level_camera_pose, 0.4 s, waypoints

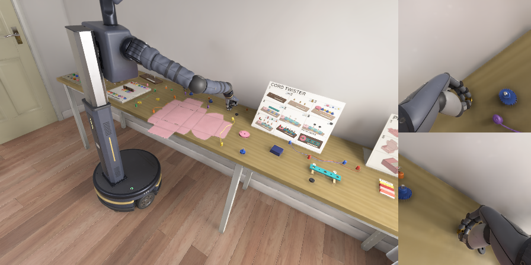R 273 702 1286, 0 100 0, 67 0 75, 1, tips 15 37 124, 24 57 125, 6 51 125, -10 41 64, -21 39 57. L -61 703 1587, 0 100 0, -53 0 -85, 3, tips 16 -37 124, 24 -55 125, 6 -55 125, -10 -40 63, -21 -39 57. Base. Camera 723, 5 59 81, 100 -8 0
R568676572500600500567500575001t500500500i500500500m500500500r500500500l500500500 L485676647500600500447500415003t500500500i500500500m500500500r500500500l500500500 B500500500

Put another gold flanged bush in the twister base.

R566668573500600500567500575000t501506499i499495499m500498499r500500496l500501497 L485672647500600500447500415000t500496499i499502499m499503499r500500499l500500498 B500500501
